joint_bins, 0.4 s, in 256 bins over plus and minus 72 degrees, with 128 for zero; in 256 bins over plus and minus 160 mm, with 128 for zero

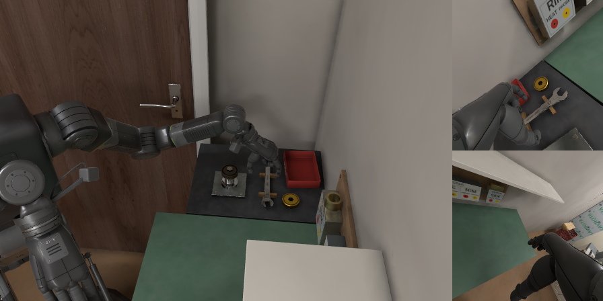R joints 117 6 -88 95 -100 91 -92, 428 82 378, 0 0 -100, 100 0 0, 96, tips 15 -12 123, 21 106 124, 4 106 125, -13 107 122, -28 104 102. L joints -24 36 69 92 44 -75 -7, 164 732 75, 1 0 -100, -71 -70 0, 47, tips 15 -5 123, 15 -90 124, 6 -44 74, -10 -40 66, -21 -39 60. Torso joints 364. Base. Camera 884 71 1059, -60 42 -68, 57 82 0

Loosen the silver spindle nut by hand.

128 128 128 128 128 128 128 255 128 128 128 128 128 128 128 128 128 128 128 128 128 128 128 121 133 134 120 156 122 90 59 129 116 118 129 140 118 128 128 128 128 128 128 128 128 128 128 128 128 128
